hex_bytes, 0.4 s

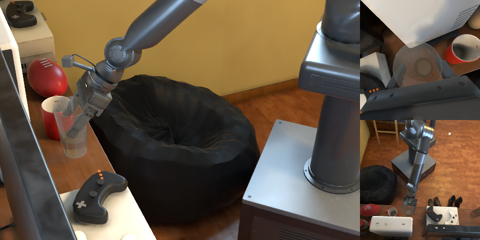R -249 866 1147, -59 79 -17, -27 0 96, 77. Camera 995, 1 60 80, 100 -2 0

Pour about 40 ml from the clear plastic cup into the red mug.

82483C7A493173491C545
